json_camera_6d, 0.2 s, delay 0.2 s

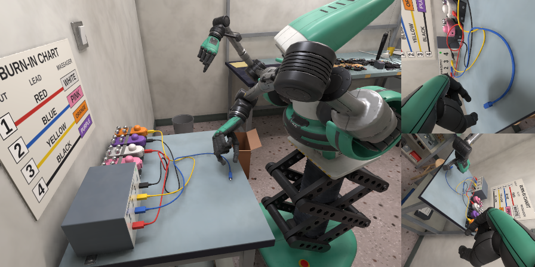R 22 -301 1025, -38 78 49, -11 49 -87, 11, tips 15 28 124, 15 66 126, 7 43 74, -10 40 66, -21 39 59. L 91 85 716, 19 95 -26, 98 -16 16, 12, tips 15 -28 124, 15 -67 125, 6 -43 75, -10 -40 66, -21 -39 60. Base. Camera 489, -4 -87 -49
{"right": {"position": [0.022, -0.301, 1.025], "rotation": [0.917, 0.384, 0.103, -0.108, 0.490, -0.865], "gripper": 0.011, "thumb": [0.015, 0.028, 0.124], "index": [0.015, 0.066, 0.126], "middle": [0.007, 0.043, 0.074], "ring": [-0.010, 0.040, 0.066], "little": [-0.021, 0.039, 0.059]}, "left": {"position": [0.091, 0.085, 0.716], "rotation": [-0.108, 0.281, 0.954, 0.975, -0.156, 0.157], "gripper": 0.012, "thumb": [0.015, -0.028, 0.124], "index": [0.015, -0.067, 0.125], "middle": [0.006, -0.043, 0.075], "ring": [-0.010, -0.040, 0.066], "little": [-0.021, -0.039, 0.060]}, "base": [0.000, 0.000, 0.000]}

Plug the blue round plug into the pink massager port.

{"right": {"position": [0.022, -0.301, 1.025], "rotation": [0.917, 0.384, 0.103, -0.108, 0.490, -0.865], "gripper": 0.011, "thumb": [0.015, 0.028, 0.124], "index": [0.015, 0.066, 0.126], "middle": [0.007, 0.043, 0.074], "ring": [-0.010, 0.040, 0.066], "little": [-0.021, 0.039, 0.059]}, "left": {"position": [0.093, 0.091, 0.717], "rotation": [-0.057, 0.275, 0.960, 0.989, -0.117, 0.092], "gripper": 0.012, "thumb": [0.015, -0.027, 0.124], "index": [0.015, -0.066, 0.125], "middle": [0.006, -0.043, 0.074], "ring": [-0.010, -0.040, 0.065], "little": [-0.021, -0.039, 0.060]}, "base": [0.000, 0.000, 0.000]}
